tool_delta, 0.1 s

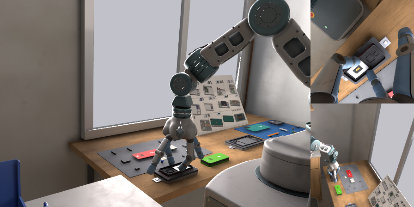R 92 367 816, 0 100 0, -62 0 79, 28, tips 0 -19 158, 109 0 150, 0 28 157, -109 0 150. Camera 1162, 1 21 98, 100 -5 0

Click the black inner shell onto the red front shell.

R500500510500500500485t500504498i500500500m500494498r500500500
